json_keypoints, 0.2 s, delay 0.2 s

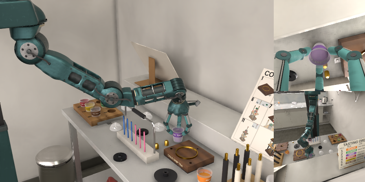R 621 -172 54, 0 0 -100, -71 -71 0, 46, tips 0 -31 152, 27 16 152, -27 16 152. Base. Camera -163 -1163 736, 47 81 -36, 86 -51 -3
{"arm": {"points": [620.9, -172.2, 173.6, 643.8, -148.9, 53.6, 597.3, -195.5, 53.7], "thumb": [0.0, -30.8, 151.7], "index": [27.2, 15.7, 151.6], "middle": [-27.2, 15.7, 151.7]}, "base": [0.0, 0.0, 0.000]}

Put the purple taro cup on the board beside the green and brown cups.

{"arm": {"points": [615.8, -155.5, 186.0, 633.2, -137.7, 65.9, 597.7, -173.3, 66.0], "thumb": [0.0, -23.3, 149.5], "index": [17.6, 10.0, 148.3], "middle": [-16.6, 9.5, 148.3]}, "base": [-0.1, 0.0, 0.000]}
